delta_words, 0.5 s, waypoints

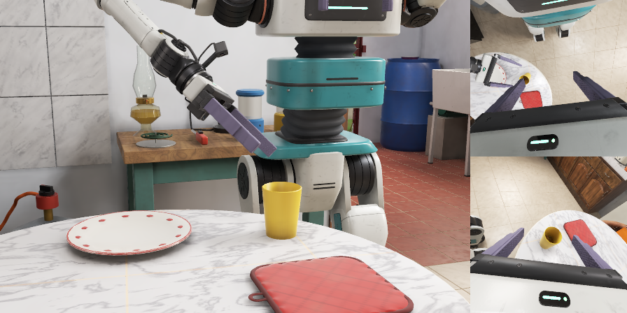R 48 193 977, 69 62 -37, -28 -25 -93, 128. L 237 -70 1079, 0 100 0, 96 0 27, 128. Camera 348, 0 21 98, 100 0 0

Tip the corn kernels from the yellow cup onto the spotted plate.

R right 8 down 38 near 14 tipaway 8 cw 29 tipright 14 L right 0
